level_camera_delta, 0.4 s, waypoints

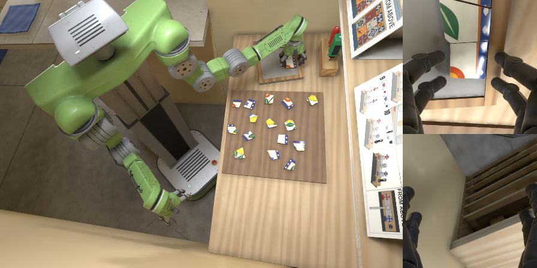R -310 1078 123, 0 100 0, 60 0 80, 126, tips 18 -74 147, 18 74 147, -18 74 147, -18 -74 147. L 276 1128 854, 6 100 1, 100 -6 1, 57, tips 19 36 147, 18 -37 147, -18 -39 147, -18 37 147. Base. Camera 2050, -17 91 39, 98 18 0

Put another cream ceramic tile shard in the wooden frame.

R499500500500500500500 L492486344497449503508t500505500i500496500m500498500r500504500 B500500500
